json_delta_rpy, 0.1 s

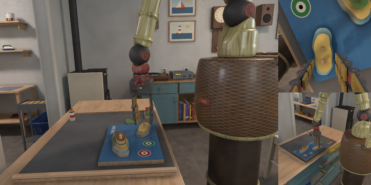R 470 -69 75, -8 -10 -99, 80 -60 0, 48. Base. Camera 789 678 368, -37 -91 -21, -92 38 -3

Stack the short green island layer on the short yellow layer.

{"arm": {"position": {"x": 0.4, "y": -13.7, "z": 7.5}, "rotation": {"roll": 0.4, "pitch": -0.3, "yaw": 6.5}}}
